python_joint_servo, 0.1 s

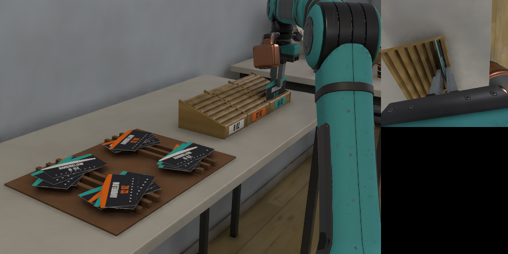R joints 59 25 70 0 85 -146, 496 -727 74, 0 0 -100, -100 6 0, 10. Camera 16 602 430, 48 -81 -34, -86 -51 2
arm.servo_j([1.032, 0.437, 1.221, -0.001, 1.476, -2.544])
arm.gripper.move(0.010)

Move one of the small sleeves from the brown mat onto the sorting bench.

arm.servo_j([1.032, 0.438, 1.208, -0.001, 1.489, -2.544])
arm.gripper.move(0.015)
